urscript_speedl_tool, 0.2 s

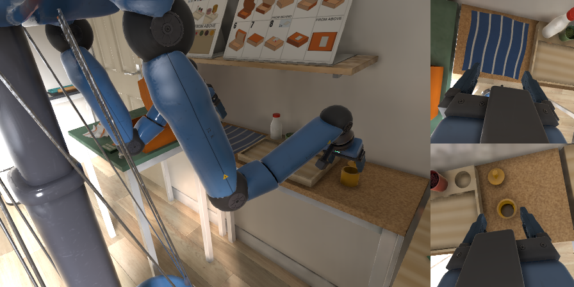R 368 442 705, 40 82 41, 72 0 -70, 76. L -34 356 1025, 35 86 36, 70 1 -71, 94. Base. Camera 526, -4 44 90, 100 8 0

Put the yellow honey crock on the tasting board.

speedl(in_tool([-0.027, 0.049, -0.017, 0.00, 0.00, 0.00]), a=5) # right
rq_move(48) # right
speedl(in_tool([0.000, 0.000, 0.000, 0.00, 0.00, 0.00]), a=5) # left
rq_move(0) # left
set_base([0.000, 0.000, 0.00])
